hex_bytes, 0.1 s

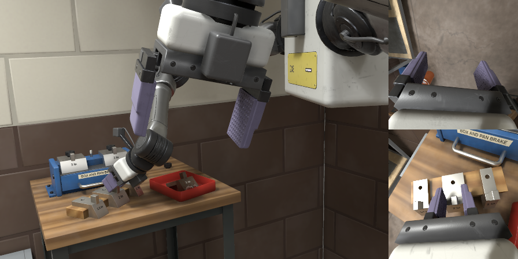R -231 310 962, -70 60 39, 48 0 88, 32. L -5 61 361, -29 95 16, 92 23 31, 94. Base. Camera 371, -1 18 98, 100 5 0

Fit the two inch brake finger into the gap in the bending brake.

800800800800800800FFF800800800800800800000800800800
